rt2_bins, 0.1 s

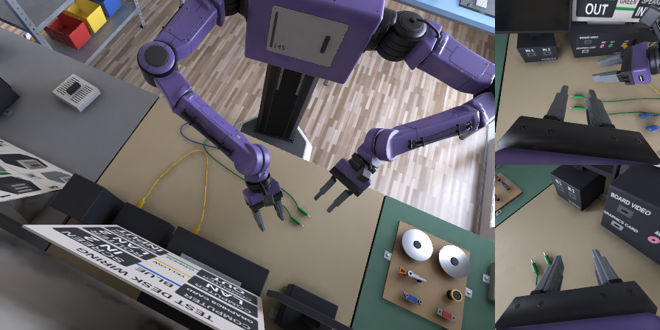R 584 61 78, 48 48 -74, 71 -71 0, 55. L 508 185 151, 67 -38 -64, -49 -87 0, 36. Base. Camera 777 -4 869, -39 -6 -92, -29 96 6

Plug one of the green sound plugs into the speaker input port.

0 122 139 125 130 126 140 107 128 129 127 128 128 128 158 128 128 128
